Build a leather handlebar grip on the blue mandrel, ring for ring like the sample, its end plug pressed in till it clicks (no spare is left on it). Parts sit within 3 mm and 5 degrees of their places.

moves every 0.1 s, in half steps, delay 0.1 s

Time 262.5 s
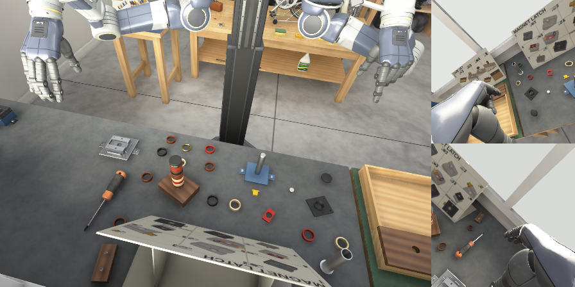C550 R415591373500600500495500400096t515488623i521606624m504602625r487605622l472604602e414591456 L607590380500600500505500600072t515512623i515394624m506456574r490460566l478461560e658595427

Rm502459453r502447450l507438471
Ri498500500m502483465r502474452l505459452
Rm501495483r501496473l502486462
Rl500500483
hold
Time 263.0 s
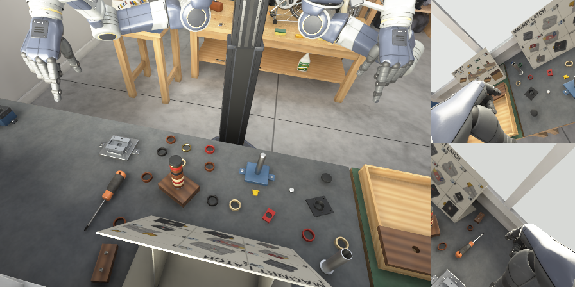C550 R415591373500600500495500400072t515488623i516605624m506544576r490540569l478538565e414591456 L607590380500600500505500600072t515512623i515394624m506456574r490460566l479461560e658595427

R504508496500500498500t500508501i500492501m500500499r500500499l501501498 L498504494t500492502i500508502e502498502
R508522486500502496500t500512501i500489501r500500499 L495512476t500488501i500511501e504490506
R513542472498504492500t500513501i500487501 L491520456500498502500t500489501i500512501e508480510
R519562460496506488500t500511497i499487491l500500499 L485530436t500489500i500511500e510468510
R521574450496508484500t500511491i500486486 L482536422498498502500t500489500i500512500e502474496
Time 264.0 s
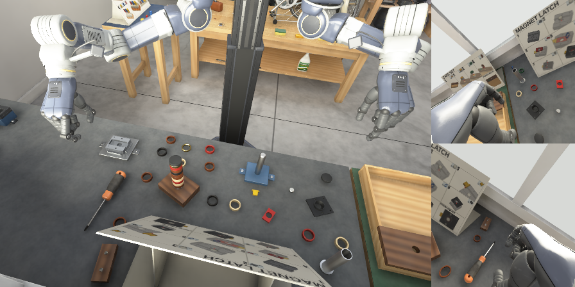C550 R424618353519598496486499401030t516515608i516576608m506544574r490540566l479539560e420608448 L600604351497600501502499600034t515487625i516419625m506456574r490460566l479461560e655590421

R525582447496508484500t500507499i501492497m500500498r500500498l500500498 L478542414498496504500t500499500i499500500m500501500r500501500e457522453
R525580445496508484500t500502499i500499500m500499500r500500499l501500500 L478540414m500500501r500501500e457510455
R525582445496508484500i500503501m500500501r500500501l500500501 L478542414498498502500m500500501r500500501e455510457
R523580447496508484500m500500501r500500501l500500501 L478542412498498502500t500501500e449508455
R523580447496508484500 L478540412498496502500e445502455
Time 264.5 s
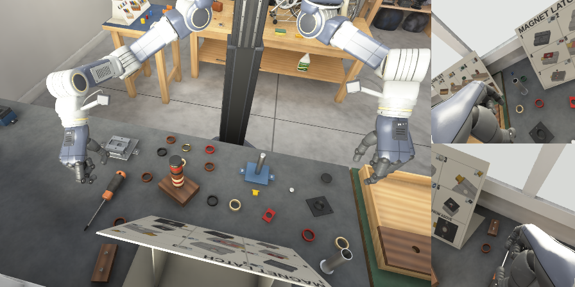C550 R431642337534594492479499402023t516520606i517573607m506543574r490540565l479539559e428619441 L594616326495600501500499600032t515486625i515421625m506457575r490460566l479461559e643595408

R525580445496508484500t501499500 L478540414496496502500
R523576449496508486500 L478540414496498504500
R521566456496508488500 L478544416498498504500
R517554466496506490500 L480544424
R511538476498504494500 L482540434498498502500
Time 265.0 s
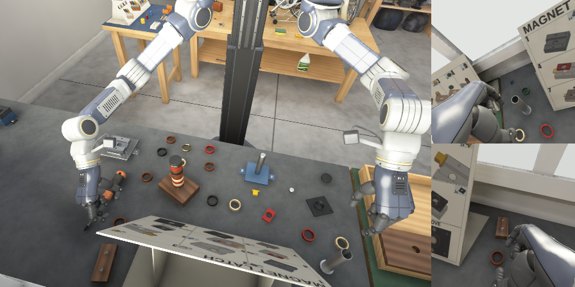C550 R438663323547587486472500404026t517519606i517575607m506543574r490540566l478539560e437625431 L588628302492600501497499600032t515486625i515420625m506457575r490460567l479461559e626595396

R508520486 L487536454
R504506496 L491532476498498500500
L498524490
hold
hold
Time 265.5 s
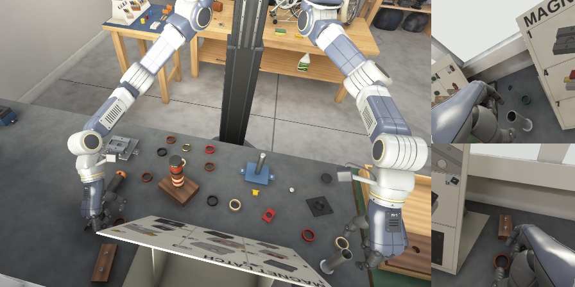C550 R439669318549586485470500405026t517519606i517575607m506543574r490540566l478539560e440625427 L585637290492600500496499600032t515486625i515420625m506457575r490460567l479461559e613595391

L500500504
hold
hold
R502496502
R504494504 L502496506
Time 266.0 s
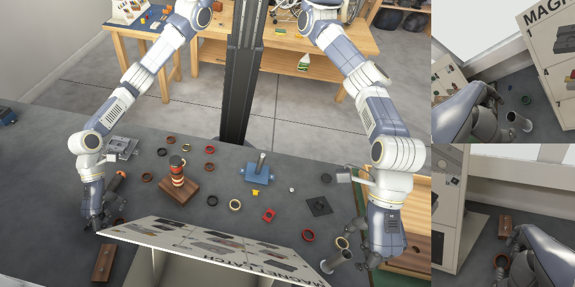C550 R439669318549586485470500405026t517519606i517575607m506543574r490540566l478539560e440625427 L584638290492600500496500600032t515486625i515420625m506457575r490460567l479461559e613595391

hold
hold
hold
L500518502
L498536502498500502500t500495500i501504500
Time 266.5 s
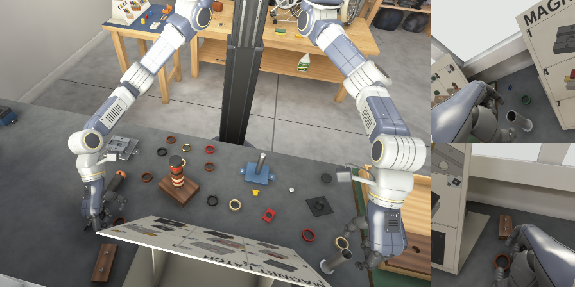C550 R439669319549586485470500405026t517519606i517575607m506543574r490540566l478539560e440625428 L585638290492600500496500600032t515486625i515420625m506457575r490460567l479461559e613595391

L498544502i501505500
L502540502t500495500i500505500
L502528504t500496500i500505500e494504498
L500514504t500496500i500505500
Lt500496500i500505500
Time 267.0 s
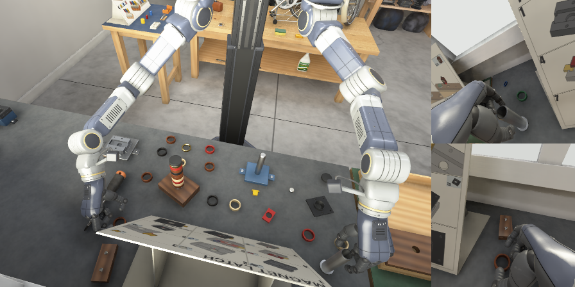C550 R439669319549586485470500405026t517519606i517575607m506543574r490540566l478539560e440625428 L584648290491600499496500600023t515480625i515427626m506457575r490460567l479461559e612600392

L500500504t500496500i500505500
Lt500495500i500505500
Lt500495500i500505500
Lt500495500i500505500
Lt499498500i499501500
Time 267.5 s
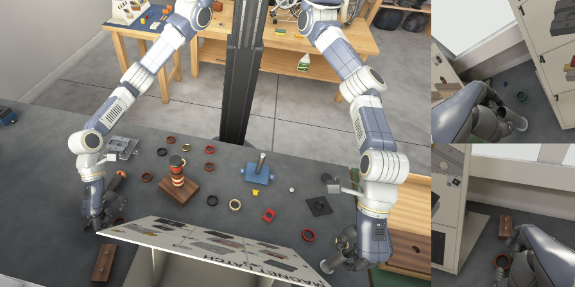C550 R439669319549586485470500405026t517519606i517575607m506543574r490540566l478539560e440625428 L584649289491600499496500600013t516473625i515434626m506457575r490460567l479461559e612600392

Lt500493498i501508498m500500499r500500499
Lt501486496i502515495m500500497r500500497l500500498
Lt502480494i503521493
Lm500500497r500500497l501500497
Lt501484495i502515495m500500497r500500497
L502492504t501491498i502508498m500500497r500500497l501499498
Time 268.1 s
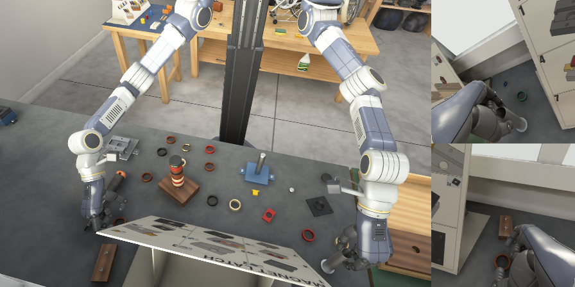C550 R439669319549586485470500405026t517519606i517575607m506543574r490540566l478539560e440625428 L584649289491600499496500600011t515472624i515436625m506456572r490460564l479460557e612600392

L502484506i501508498m500500497r500500497l500500498
L500468510500502500500m500500497r500500497l500500498
L494456518500508500500m500500497l500500498
L487448544500516500500m500500497r500499497l500499498
L478446573500524500500
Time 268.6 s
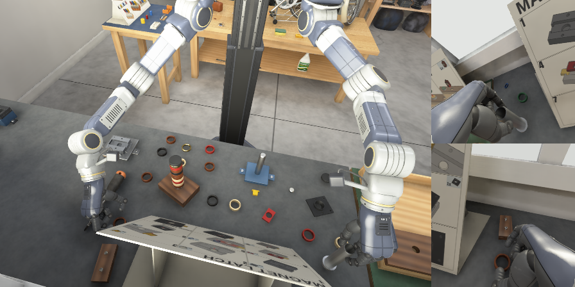C550 R439669319549586485470500405026t517519606i517575607m506543574r490540566l478539560e440625428 L584642291491600499498500600011t515472624i515435625m506456567r490460559l479460554e615598392

L474452591500530500500t501490497i502510497m500500497l500499498
L470460597502532500500t501487497i502512497m500499498r500499499e553510529
L466466599502532500500t501485496i502514496m500499498l500499499e547508529
L464468601502534500500t501484495i502516495r499499499e539510527
L464470601502534502500t502482495i503518494r499499499e531510523
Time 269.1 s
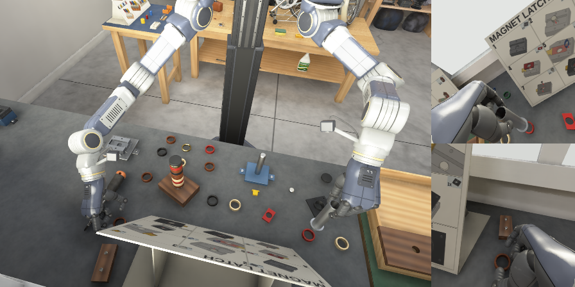C550 R440669319549586485470500405026t517519606i517575607m506543574r490540566l478539560e440625428 L576630314492600501525501597011t515472624i515435625m507455563r490459557l478459551e631602401

L464468601502532502500t502480494i504520493r499499499
L460468599502532500500r500498499
L454468597502534500500
L446468589502534500500t502481494e502490498
L436468580504532500500
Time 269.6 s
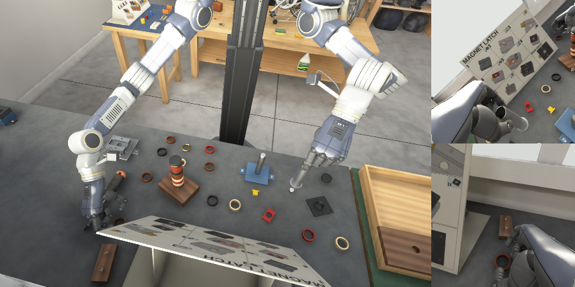C550 R440669319549586485470500405026t517519606i517575607m506543574r490540566l478539560e440625428 L565622341493600503553501585010t515471624i517436625m507455563r490457556l478458551e638604406

L429472564504528500500
L431478548502524502500t502484495i501517494
L445482531500518502500t502486496i500515495
L460488519500510500500t502492498i500509497
L480494510500504500500i501509498
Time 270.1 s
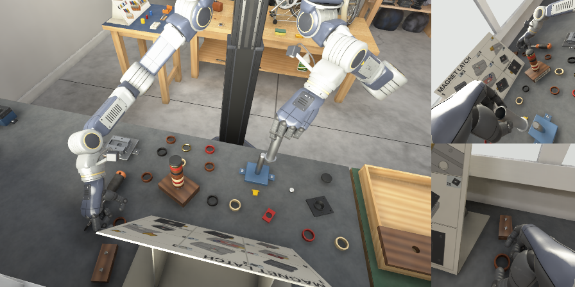C550 R439669319549586485470500405026t517519606i517575607m506543574r490540566l478539560e440625428 L547615357494600506572500569011t515471624i516436625m507455563r490457556l478458551e632600401

hold
Lt500491498
hold
hold
hold
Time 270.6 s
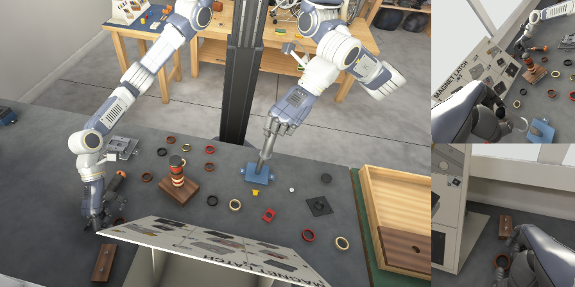C550 R440669319549586485470500405026t517519606i517575607m506543574r490540566l478539560e440625428 L545614358494600506574500568012t516472624i515435626m507455563r490457556l478458551e631600400

hold
hold
L502500502
hold
hold
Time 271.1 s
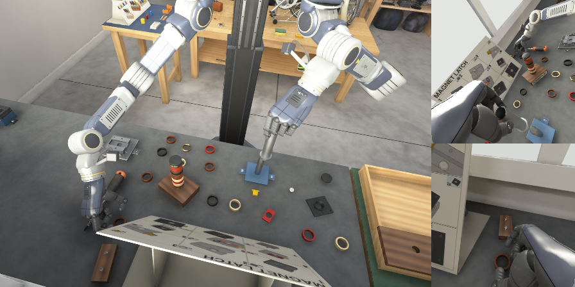C550 R439669319549586485470500405026t517519606i517575607m506543574r490540566l478539560e440625428 L545614358494600506574500568012t516472624i515435626m507455563r490457556l478458551e631600400

hold
L502498514
L505500524498500502500
L505506528
L505514528498500500500e514510512
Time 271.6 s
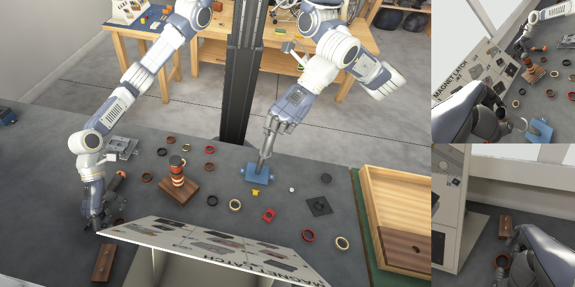C550 R439669319549586485470500405026t517519606i517575607m506543574r490540566l478539560e440625428 L545615360494600506573501568012t516472624i515435626m507455563r490457556l478458551e632601401

L504516520498500500500
L502516512
L500516506
L500514502
L502514502
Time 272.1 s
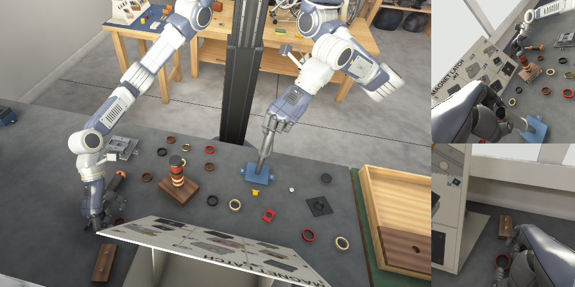C550 R439669319549586485470500405026t517519606i517575607m506543574r490540566l478539560e440625428 L545619364493600504573502568012t516472624i515435626m507455563r490457556l478458551e634604403

L502518502
L502522502
L502526502
L502536502
L502544504
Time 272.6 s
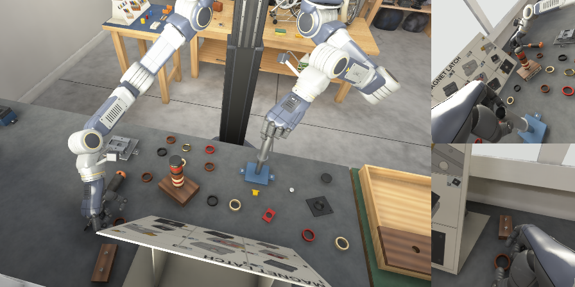C550 R439669319549586485470500405026t517519606i517575607m506543574r490540566l478539560e440625428 L545625364493600505573502568012t516472624i515435626m507455563r490457556l478458551e634608405

L500552504e504528518
L502556502e504528520
L502552502e502528518
L502546502t500493498i501507498
L500534502t500498499i500502499
